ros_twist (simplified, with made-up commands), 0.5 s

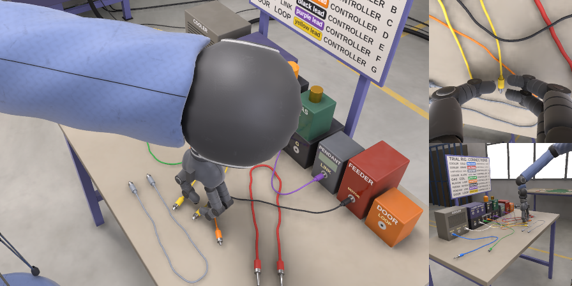R 547 -478 26, -8 0 -100, 0 -100 0, 18, tips 0 -20 158, 15 20 159, -15 20 159. Base. Camera 93 -925 874, 53 47 -70, 66 -75 0

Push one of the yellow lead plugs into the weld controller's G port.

twist: {linear: {x: 0.002, y: -0.001, z: -0.023}, angular: {x: -0.01, y: 0.00, z: 0.09}}
gripper: {position: 0.011}
thumb: {thumb_x: 0.000, thumb_y: -0.002, thumb_z: 0.002}
index: {index_x: 0.000, index_y: -0.003, index_z: 0.001}
middle: {middle_x: 0.000, middle_y: -0.003, middle_z: 0.001}
cmd_vel: {linear: {x: 0.000, y: 0.000}, angular: {z: 0.000}}
